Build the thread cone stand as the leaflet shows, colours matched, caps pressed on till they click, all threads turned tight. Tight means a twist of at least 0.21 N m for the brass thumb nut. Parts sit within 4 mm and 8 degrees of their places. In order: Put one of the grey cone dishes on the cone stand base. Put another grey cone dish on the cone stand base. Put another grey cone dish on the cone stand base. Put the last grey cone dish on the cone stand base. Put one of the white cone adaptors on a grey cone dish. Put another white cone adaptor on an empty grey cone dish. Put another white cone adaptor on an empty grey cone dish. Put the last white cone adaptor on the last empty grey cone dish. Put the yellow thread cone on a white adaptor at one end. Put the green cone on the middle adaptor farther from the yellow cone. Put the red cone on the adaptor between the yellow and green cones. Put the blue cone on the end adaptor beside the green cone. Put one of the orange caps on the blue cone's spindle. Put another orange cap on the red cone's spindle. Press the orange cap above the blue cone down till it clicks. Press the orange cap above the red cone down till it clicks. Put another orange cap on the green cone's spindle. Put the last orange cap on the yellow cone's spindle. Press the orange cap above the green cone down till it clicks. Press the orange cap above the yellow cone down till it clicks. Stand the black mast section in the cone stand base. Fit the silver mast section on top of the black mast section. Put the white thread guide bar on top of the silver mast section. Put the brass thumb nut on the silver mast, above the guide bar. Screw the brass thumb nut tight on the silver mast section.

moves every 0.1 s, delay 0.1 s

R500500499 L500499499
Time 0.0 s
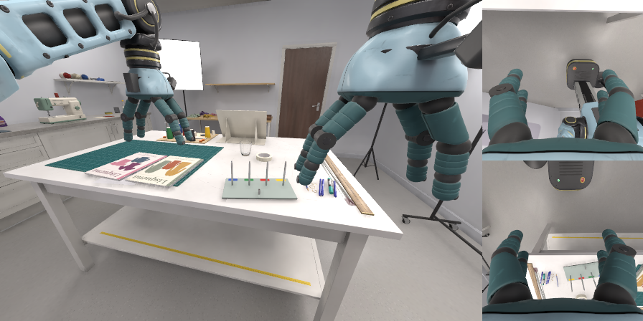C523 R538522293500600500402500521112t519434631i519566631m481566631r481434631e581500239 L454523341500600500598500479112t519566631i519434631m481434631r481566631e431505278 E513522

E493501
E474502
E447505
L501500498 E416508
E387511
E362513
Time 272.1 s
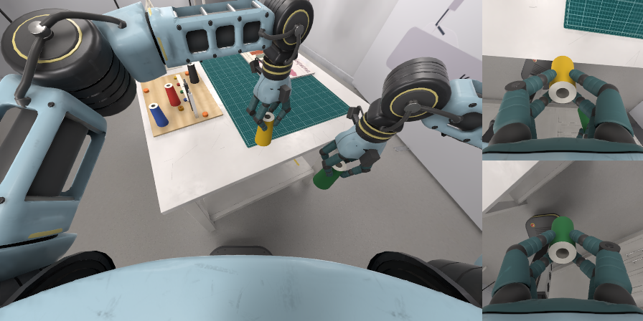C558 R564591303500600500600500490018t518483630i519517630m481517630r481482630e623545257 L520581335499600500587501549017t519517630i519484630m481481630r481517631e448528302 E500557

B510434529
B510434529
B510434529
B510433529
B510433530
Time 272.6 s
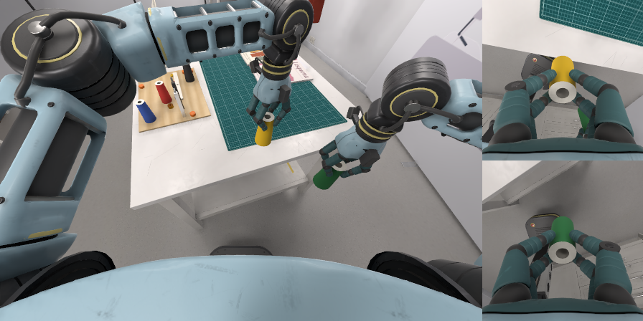C558 R564591303500600500600500490018t518483630i519517630m481517630r481482630e622545257 L520581335499600500587501549017t519517630i519484630m481481630r481517631e448528302 E500557

B510432530
B510432530
B510432530
B510432530
B510433529
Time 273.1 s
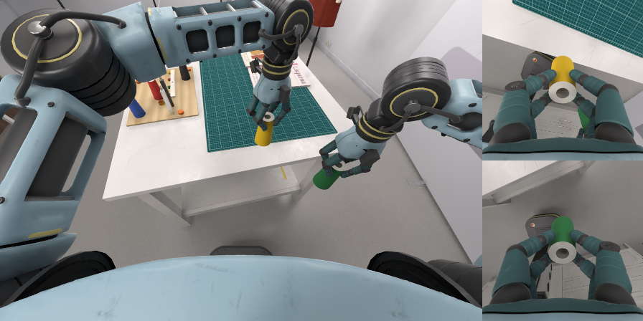C558 R564591303500600500600500490018t518483630i519517630m481517630r481482630e622545257 L520581335499600500587501549017t519517630i519484630m481481630r481517631e448528302 E500557

B510433529
B510434529
B509434529
B509435528
B509436528
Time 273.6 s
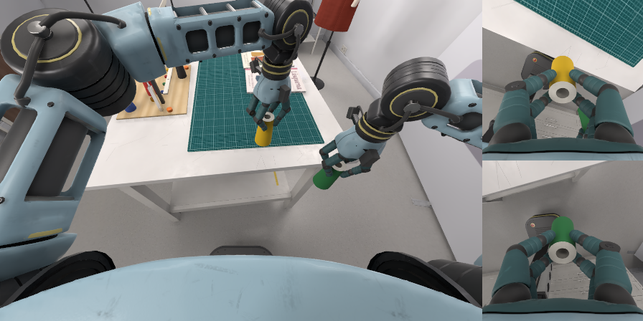C558 R564591302500600500600500491018t518483630i519517630m481517630r481482630e622545257 L520581335499600500587501549017t519517630i519484630m481481630r481517631e448528302 E500557

B510437528
B509438527
B509439527
B509440526
B509442525
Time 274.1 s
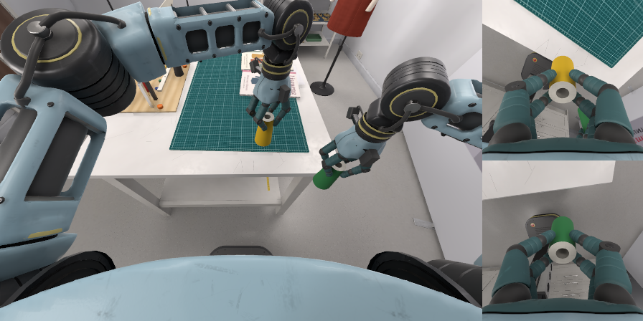C558 R564591302500600500600500491018t518483630i519517630m481517630r481482630e625545259 L520581335499600500587501549017t519517630i519484630m481481630r481517631e451528302 E500557

B508444525
B507445524
B507447523
B507449522
B507451522
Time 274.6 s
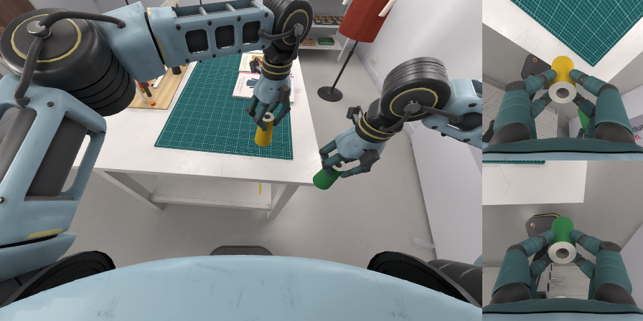C558 R563591302500600500600500490018t518483630i519517630m481517630r481482630e623545258 L520581335499600500587501549017t519517630i519484630m481481630r481517631e449528302 E500557

B507452521
B507455520
B506457518
B505460517
B505462517
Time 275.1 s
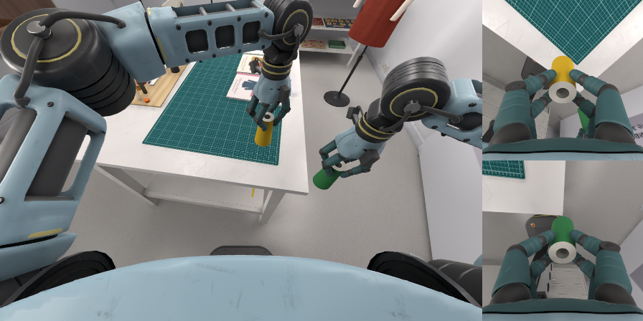C558 R563591302500600500600500490018t518483630i519517630m481517630r481482630e623545258 L520581335499600500587501549017t519517630i519484630m481481630r481517631e449528301 E500557

B505464516
B505467515
B504470513
B504472512
B503474511
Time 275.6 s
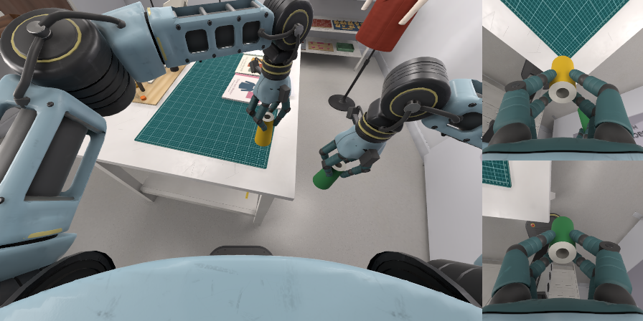C558 R563591302500600500600500490018t518483630i519517630m481517630r481482630e624545258 L520581335499600500587501549017t519517630i519484630m481481630r481517631e449528301 E500557

B503478510
B502481509
B502483507
B502486506
B502489505
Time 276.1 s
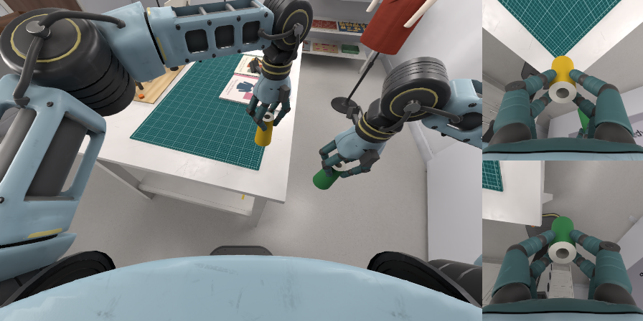C558 R563591302500600500600500490018t518483630i519517630m481517630r481482630e625545259 L520581335499600500587501549017t519517630i519484630m481481630r481517631e450528301 E500557

B501492504
B500494502
hold
B500497503
B500492510
